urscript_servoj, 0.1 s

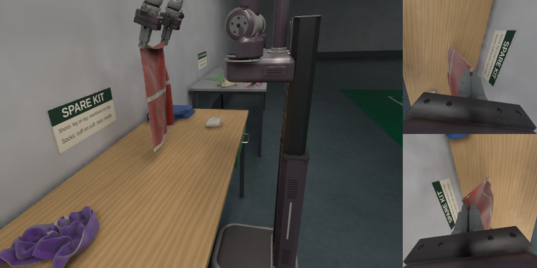R joints -13 12 2 116 -10 28 -70, 473 -117 1354, 38 0 -93, -93 0 -38, 7. L joints -11 -8 37 95 -7 34 -73, 467 120 1355, 38 0 -93, 93 0 38, 4. Torso joints 984. Base. Camera -32 1106 1401, 25 -89 -38, -97 -25 -5
servoj([-0.2222, 0.2104, 0.0299, 2.0283, -0.1734, 0.4967, -1.2137]) # right
rq_move(237) # right
servoj([-0.2006, -0.1395, 0.6458, 1.6650, -0.1249, 0.5935, -1.2810]) # left
rq_move(244) # left
set_torso([0.984])
set_base([0.000, 0.000, 0.0000])

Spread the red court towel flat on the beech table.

servoj([-0.2255, 0.2082, 0.0300, 2.0300, -0.1776, 0.4968, -1.2068]) # right
rq_move(234) # right
servoj([-0.1983, -0.1450, 0.6476, 1.6701, -0.1243, 0.5882, -1.2820]) # left
rq_move(250) # left
set_base([0.012, -0.045, 0.0003])
